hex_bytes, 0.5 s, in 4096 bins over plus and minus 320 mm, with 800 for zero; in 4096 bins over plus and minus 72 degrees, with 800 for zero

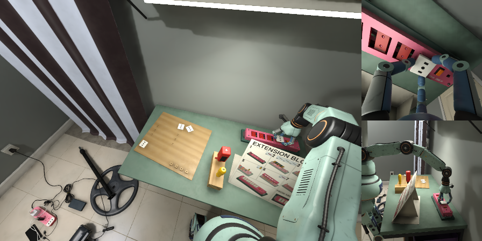R 640 726 411, 1 100 -1, 96 -2 -29, 45, tips 0 -24 145, 29 16 146, -30 17 146. Base. Camera 803, 0 79 61, 100 0 0

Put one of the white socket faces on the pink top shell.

801802825800800800C918008008008078048057F8804803800800800
